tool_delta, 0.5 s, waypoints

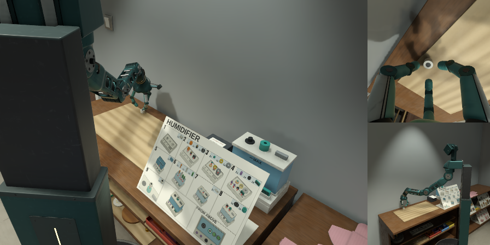R -196 688 1290, -4 100 6, -51 3 -86, 45, tips 0 -31 152, 27 15 152, -27 16 153. Base. Camera 752, 3 52 85, 100 -5 0

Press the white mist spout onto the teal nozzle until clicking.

R501498512501499500501t500501500i500500500m500500500
